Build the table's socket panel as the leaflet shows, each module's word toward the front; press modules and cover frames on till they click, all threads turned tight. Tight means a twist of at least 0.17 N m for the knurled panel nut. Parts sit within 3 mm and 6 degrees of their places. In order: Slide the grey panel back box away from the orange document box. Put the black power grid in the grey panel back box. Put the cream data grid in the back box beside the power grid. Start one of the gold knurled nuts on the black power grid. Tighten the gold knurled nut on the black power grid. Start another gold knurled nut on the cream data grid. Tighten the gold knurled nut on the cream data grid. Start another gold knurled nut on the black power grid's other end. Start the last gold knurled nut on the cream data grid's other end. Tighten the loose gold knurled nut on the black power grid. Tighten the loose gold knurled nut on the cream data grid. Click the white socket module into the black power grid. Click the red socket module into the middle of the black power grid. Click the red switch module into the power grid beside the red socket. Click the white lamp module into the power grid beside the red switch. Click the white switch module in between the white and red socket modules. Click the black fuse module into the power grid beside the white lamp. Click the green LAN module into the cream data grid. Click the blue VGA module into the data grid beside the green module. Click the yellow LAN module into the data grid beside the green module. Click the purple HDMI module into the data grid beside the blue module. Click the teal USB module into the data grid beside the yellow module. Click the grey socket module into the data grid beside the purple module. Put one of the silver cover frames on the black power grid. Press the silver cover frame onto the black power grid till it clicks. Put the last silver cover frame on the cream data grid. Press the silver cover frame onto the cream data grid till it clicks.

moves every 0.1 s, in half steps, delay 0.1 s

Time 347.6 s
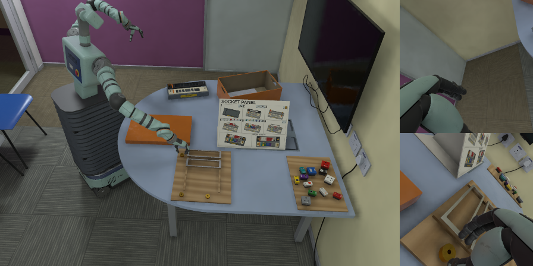C543 R477844578500600500600500493030t512518605i520561605m505561605e393764593 L388773793500600500422500437081t513510603i518411604m503411605e312725825

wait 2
R496496502
R496496504
hold
R498496500
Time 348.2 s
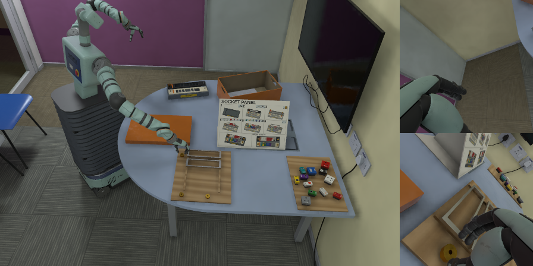C543 R477844578500600500600500493030t512518605i520561605m505561605e393763593 L388773793500600500423500437081t513510603i518411604m503411605e312725825

hold
R498502500
R498518504
R498528504t500506500i500495500m500496500
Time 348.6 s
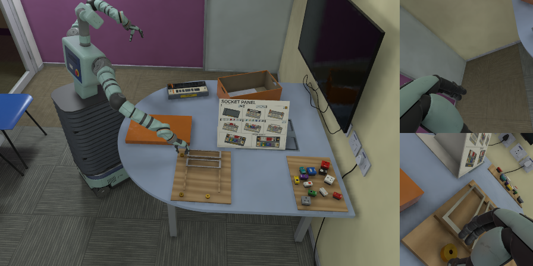C543 R477845578500600500600500493030t512518605i520561605m505561605e393764593 L388773793500600500423500437081t513510603i518411604m503411605e312725825

R498528502t500507500i500494500m500495500
R496522500t500507500i500494500m500495500
R494512501t500506500i500494500m500496501
Rt500500499i500499500
